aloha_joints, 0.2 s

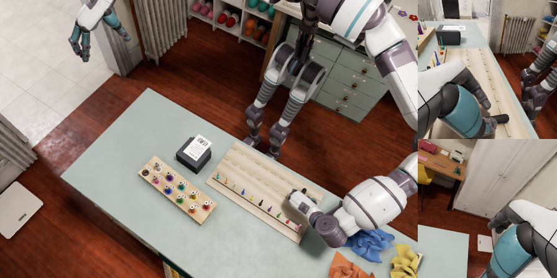R joints 95 46 -49 97 57 -104 47, 750 -292 586, 0 0 -100, 98 -20 -1, 119, tips 21 -13 152, 30 130 154, 6 130 155. L joints 58 67 -71 81 123 -82 -64, 467 436 60, -56 -9 -82, -21 98 4, 8, tips 22 -38 153, 24 -78 155, 9 -55 93. Torso joints 549. Base. Camera 1027 415 1242, -35 -33 -87, -70 72 1
[1.007, 1.170, -1.237, 1.421, 2.149, -1.433, -1.123, 0.06, 0.022, -0.038, 0.153, 0.024, -0.078, 0.155, 0.009, -0.055, 0.093, 1.663, 0.800, -0.861, 1.690, 0.997, -1.815, 0.812, 1.00, 0.021, -0.013, 0.152, 0.030, 0.130, 0.154, 0.006, 0.130, 0.155, 0.549, 0.000, 0.000, 0.000]

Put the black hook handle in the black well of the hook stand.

[1.004, 1.165, -1.238, 1.415, 2.147, -1.430, -1.127, 0.07, 0.022, -0.038, 0.153, 0.024, -0.078, 0.155, 0.009, -0.055, 0.093, 1.663, 0.800, -0.861, 1.690, 0.997, -1.815, 0.812, 1.00, 0.021, -0.013, 0.152, 0.030, 0.130, 0.154, 0.006, 0.130, 0.155, 0.549, 0.000, 0.000, 0.000]
